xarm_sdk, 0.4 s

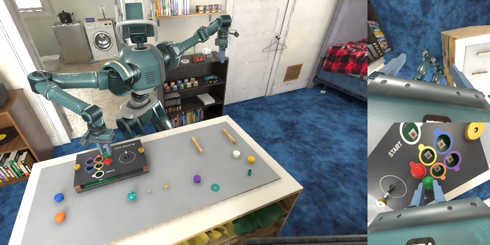R 177 -473 943, 0 1 -100, -88 -47 -1, 22. L 370 347 1172, 0 0 -100, 50 -86 0, 110. Base. Camera 841 -830 1573, -44 68 -58, 85 53 -2
right.set_servo_cartesian([177.2, -472.6, 943.2, -179.6, 0.2, -61.9])
right.set_gripper_position(171)
left.set_servo_cartesian([370.4, 346.8, 1171.8, 179.8, 0.0, 30.1])
left.set_gripper_position(850)
base.move(0.0, 0.0, 0.0)

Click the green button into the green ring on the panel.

right.set_servo_cartesian([177.1, -472.6, 932.8, -179.6, 0.2, -61.9])
right.set_gripper_position(1)
